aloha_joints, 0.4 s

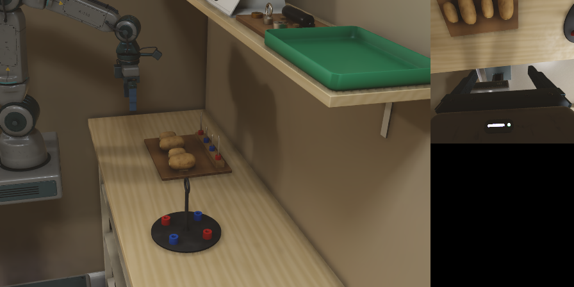R joints 9 -4 -8 115 -1 69 -17, 398 -106 258, 0 0 -100, 0 -100 0, 110. Torso joints 522. Camera 181 -1718 875, 27 86 -43, 96 -28 4
[0.156, -0.061, -0.142, 2.006, -0.009, 1.196, -0.294, 1.00, 0.522]

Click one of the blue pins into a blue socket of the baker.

[0.144, -0.026, -0.133, 1.993, 0.010, 1.146, -0.324, 1.00, 0.522]
